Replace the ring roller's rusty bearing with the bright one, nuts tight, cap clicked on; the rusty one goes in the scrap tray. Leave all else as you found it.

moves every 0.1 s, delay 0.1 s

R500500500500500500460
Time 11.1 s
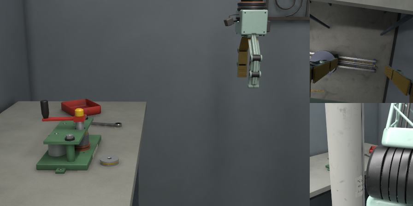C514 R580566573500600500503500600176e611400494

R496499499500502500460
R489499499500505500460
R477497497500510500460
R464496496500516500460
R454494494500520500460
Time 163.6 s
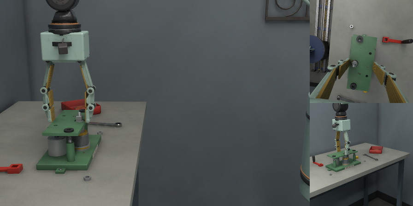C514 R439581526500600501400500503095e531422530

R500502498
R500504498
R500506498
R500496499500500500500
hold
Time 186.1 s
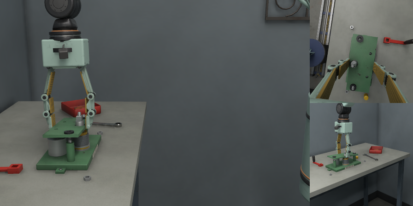C514 R439586527502600493400502502095e528425534

R500498499503500502500
R500499499503500502500
R500499500503500501500
R500499500503500500500
R500500499502500500500
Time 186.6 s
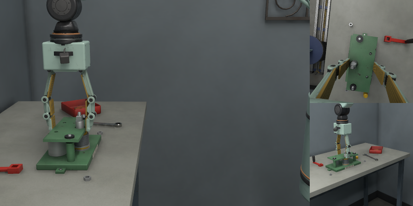C514 R439588527500600499400500502095e528425531

R500500499501500501500
R500500500
R500501500
R500501500500500501500
hold
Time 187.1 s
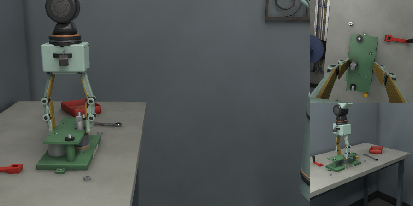C514 R439588526500600500400500502095e528426530

hold
hold
hold
R500501500500500501518
hold
hold
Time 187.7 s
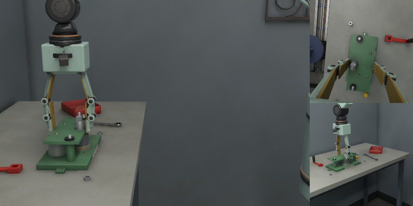C514 R439588526500600500400500502098e528426530

hold
hold
hold
R500496500
R500489500
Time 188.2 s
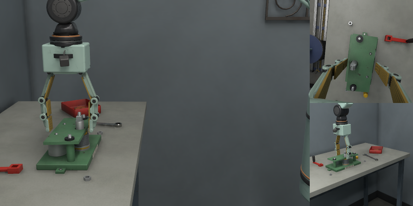C514 R439588526499600500400499502114e528425530

R500476500
R500461500
R502453495500498500460
R506455487500494499460
R510471476500489499460
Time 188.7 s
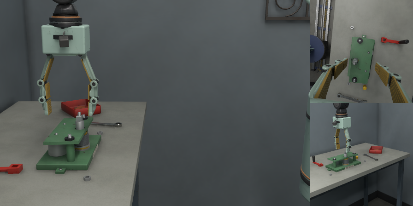C514 R440571525498600500400498500114e537415530

R514493466500485499460
R517513459500483499460
R517523458500482499460
R518525459500482500460
R517526459499482500500
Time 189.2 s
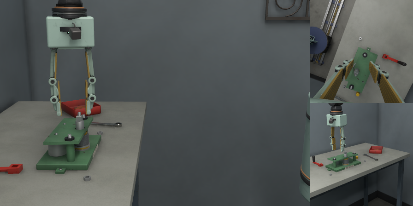C514 R448574504499600501405499468043e540414518

R518526459499481499500
R518527459499482499500
R515530462499484500500
R513535470499487500500
R508534482499491500500
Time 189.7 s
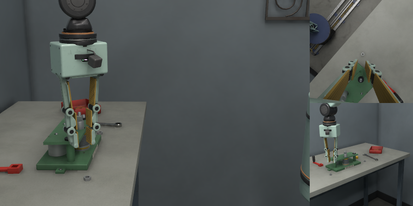C514 R456587484499600501419499442032e537420504

R504527491
R501515498
hold
R500501501499500500500
hold
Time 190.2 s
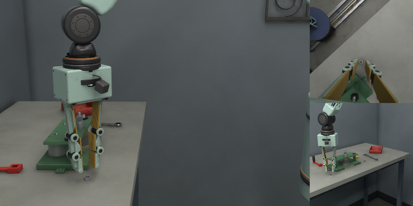C514 R458598481499600500422499437032e534424502

R500500500
R501502500
R501506500
R501512501500501499500
R501516501
